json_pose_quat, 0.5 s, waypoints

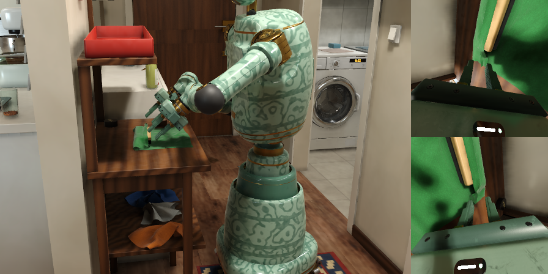R 481 -100 837, 74 2 -67, 67 0 74, 27. L 481 106 837, 74 -1 -67, -67 0 -74, 27. Base. Camera 567 1635 1324, -17 -93 -31, -98 18 0
{"right": {"position": [0.481, -0.100, 0.837], "rotation": [0.282, 0.642, 0.650, 0.293], "gripper": 0.027}, "left": {"position": [0.481, 0.106, 0.837], "rotation": [0.286, -0.643, 0.648, -0.289], "gripper": 0.027}, "base": [0.000, 0.000, 0.000]}

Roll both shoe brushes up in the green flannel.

{"right": {"position": [0.418, -0.103, 0.845], "rotation": [0.166, 0.546, 0.811, 0.127], "gripper": 0.030}, "left": {"position": [0.419, 0.109, 0.845], "rotation": [0.168, -0.552, 0.808, -0.121], "gripper": 0.030}}
